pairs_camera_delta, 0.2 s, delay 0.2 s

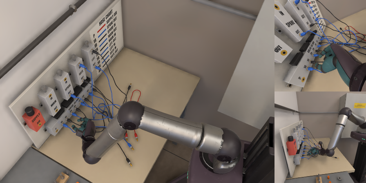R -297 157 1366, -77 -13 62, 53 -67 51, 13, tips 16 27 124, 15 67 125, 6 44 73, -10 40 66, -22 40 58. Base. Camera 1280, 0 -59 -80

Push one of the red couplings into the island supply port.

position x=+73 y=+9 z=-62 rotation rx=-1.7 ry=-5.8 rz=-18.4 grip=-1 thumb thumb_x=+0 thumb_y=+0 thumb_z=+0 index index_x=+0 index_y=+0 index_z=+0 middle middle_x=+0 middle_y=+0 middle_z=+1 ring ring_x=+0 ring_y=+1 ring_z=+0 little little_x=+0 little_y=+0 little_z=+0 | base forward=+0 left=+0 turn_left=+0.0
